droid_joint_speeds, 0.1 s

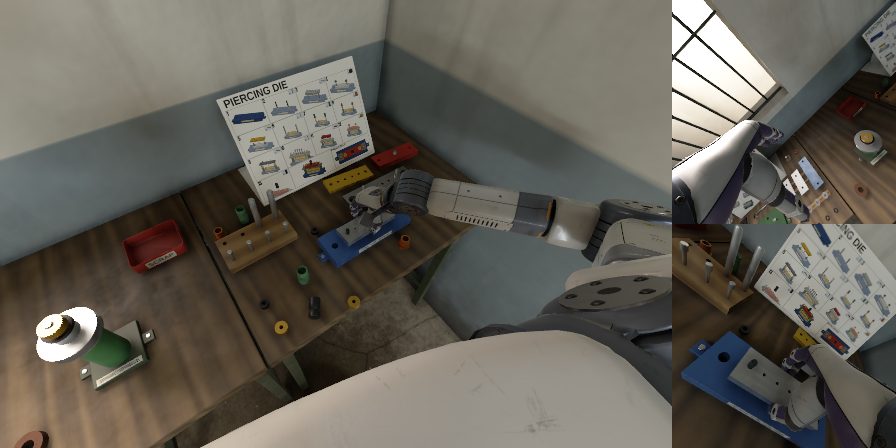R joints 27 62 -52 111 35 -50 40, 505 -291 902, 0 -1 -100, 98 20 -1, 45, tips 15 19 124, 24 79 125, 6 80 125, -10 42 56, -22 42 51. L joints -1 87 58 103 92 -110 11, 359 514 1380, 0 0 -100, -100 0 0, 96, tips 15 12 123, 21 -106 124, 4 -106 125, -13 -107 122, -28 -104 102. Torso joints 809. Base. Head -24 53. Camera 119 -31 1512, 55 -24 -80, -41 -91 0

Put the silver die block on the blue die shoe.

[-0.01, 0.00, -0.01, -0.02, -0.01, 0.02, 0.00, 0.68, 0.000, 0.000, 0.000, 0.000, 0.000, 0.000, 0.000, 0.000, 0.000, 0.000, 0.000, 0.000, 0.000, 0.000, 0.000, 0.00, 0.00, 0.00, 0.00, 0.00, 0.01, 0.00, 0.00, 0.000, 0.000, 0.000, 0.000, 0.000, 0.000, 0.000, 0.000, 0.000, 0.000, 0.000, 0.000, 0.000, 0.000, 0.000, 0.000, 0.000, 0.000, 0.00, 0.00, 0.00]
